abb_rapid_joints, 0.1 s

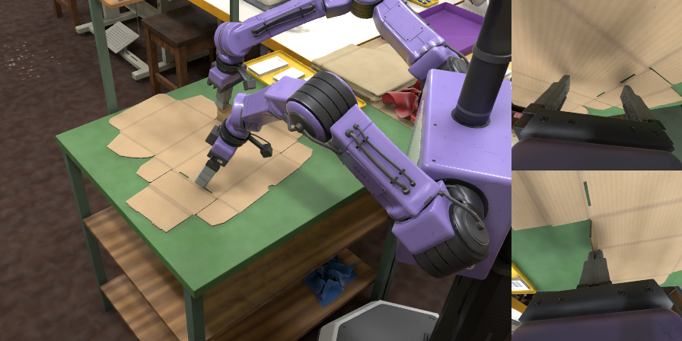R joints 124 34 41 82 -47 -75 80, 619 -281 67, 18 -10 -98, 43 90 -1, 2. L joints 128 -13 38 82 -52 -45 88, 579 -55 30, 46 -2 -89, 4 100 0, 94. Torso joints 594. Base. Camera 226 894 884, 18 -74 -65, -96 -26 3
T_ROB_R: MoveAbsJ [124.0,34.5,41.3,81.6,-46.7,-75.1,80.1], vmax, fine, tool0;
T_ROB_R: g_MoveTo 1.9;
T_ROB_L: MoveAbsJ [127.8,-13.0,38.3,82.2,-52.3,-45.2,88.1], vmax, fine, tool0;
T_ROB_L: g_MoveTo 94.0;
Set_torso [593.7];
Set_base [0.0,0.0,0.0];

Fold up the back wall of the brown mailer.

T_ROB_R: MoveAbsJ [120.5,31.9,44.5,76.9,-45.9,-75.1,71.6], vmax, fine, tool0;
T_ROB_R: g_MoveTo 0.0;
T_ROB_L: MoveAbsJ [127.8,-13.0,38.3,82.3,-52.3,-45.2,88.0], vmax, fine, tool0;
